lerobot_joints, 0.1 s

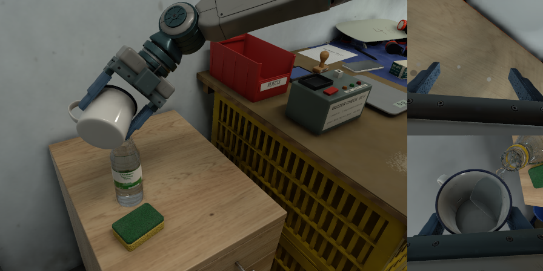R joints 7 53 43 109 -39 -145, 527 -783 266, 76 2 -65, -63 28 -72, 81. L joints 31 0 91 0 -95 -151, 711 238 438, 45 0 -89, 44 -87 22, 110. Torso joints 892. Camera 658 -304 569, -47 -67 -58, -83 55 5
{"right_j1.pos": 6.5, "right_j2.pos": 52.5, "right_j3.pos": 43.0, "right_j4.pos": 109.0, "right_j5.pos": -38.7, "right_j6.pos": -145.3, "right_grip.pos": 74, "left_j1.pos": 31.2, "left_j2.pos": 0.0, "left_j3.pos": 91.0, "left_j4.pos": 0.0, "left_j5.pos": -95.4, "left_j6.pos": -150.6, "left_grip.pos": 100, "t1.pos": 891.5}

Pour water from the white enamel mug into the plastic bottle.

{"right_j1.pos": 5.6, "right_j2.pos": 52.2, "right_j3.pos": 47.4, "right_j4.pos": 95.0, "right_j5.pos": -35.9, "right_j6.pos": -135.7, "right_grip.pos": 65, "left_j1.pos": 31.2, "left_j2.pos": 0.1, "left_j3.pos": 91.0, "left_j4.pos": 0.1, "left_j5.pos": -95.4, "left_j6.pos": -150.6, "left_grip.pos": 100, "t1.pos": 891.6}
